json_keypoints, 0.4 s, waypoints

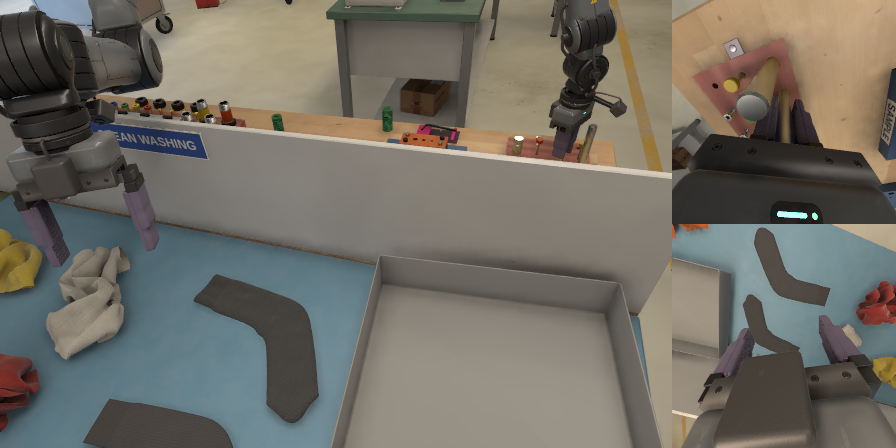R 598 -221 386, 24 0 -97, 0 -100 0, 94. L 162 651 74, 0 0 -100, 52 -85 0, 23. Base. Camera 1017 15 727, -75 6 -66, 16 98 -9
{"right": {"points": [568.8, -221.2, 502.2, 597.9, -164.2, 385.8, 598.0, -278.2, 385.8]}, "left": {"points": [162.4, 650.7, 194.5, 173.6, 633.0, 74.4, 151.4, 669.6, 74.6]}, "base": [0.0, 0.0, 0.000]}

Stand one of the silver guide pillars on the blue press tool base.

{"left": {"points": [162.7, 650.8, 198.1, 167.8, 642.7, 78.0, 157.5, 659.8, 78.1]}, "base": [0.1, 0.1, 0.000]}
